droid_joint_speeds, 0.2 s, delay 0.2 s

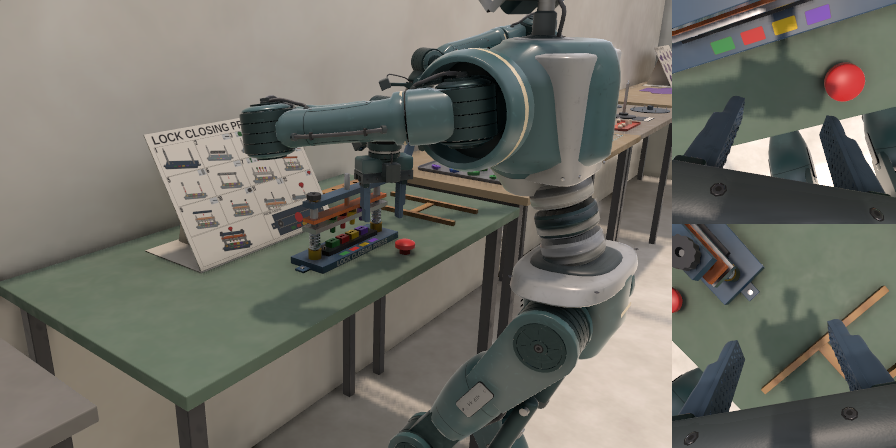R joints 120 55 -119 121 -78 61 2, 414 -169 189, 15 26 -95, 86 -51 0, 70. L joints 82 29 -92 127 -99 90 -112, 306 62 104, 0 1 -100, -51 -86 -1, 64. Torso joints 383. Base. Camera -376 1066 502, 59 -74 -33, -78 -62 0

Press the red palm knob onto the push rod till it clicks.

[0.01, 0.39, -0.04, -0.25, 0.00, 0.42, -0.60, 0.36, -0.14, -0.33, -0.14, -0.23, -0.19, -0.08, 0.13, 0.42, 0.000, 0.000, 0.000, 0.00]
